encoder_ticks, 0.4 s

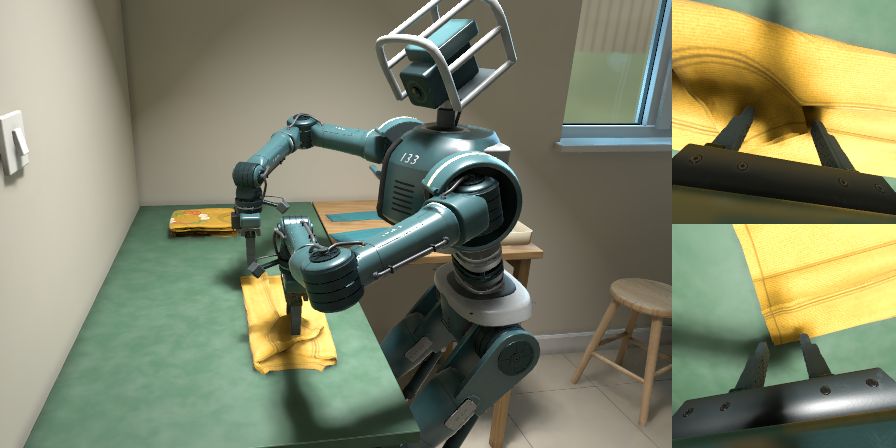R joints 95 46 -105 108 -90 78 61, 435 -193 75, 0 0 -100, 0 100 0, 41. L joints 75 27 -94 115 73 -83 90, 353 41 20, 1 -5 -100, 1 -100 5, 76. Torso joints 314. Base. Camera 467 1126 616, -17 -93 -33, -98 17 3
3134,2576,850,3277,1027,2938,2740,41,2901,2353,982,3351,2879,1102,3067,76,314,0,0,2048

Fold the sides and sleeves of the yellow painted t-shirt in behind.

3131,2575,849,3275,1025,2936,2740,41,2901,2336,973,3336,2879,1113,3076,92,316,0,0,2048
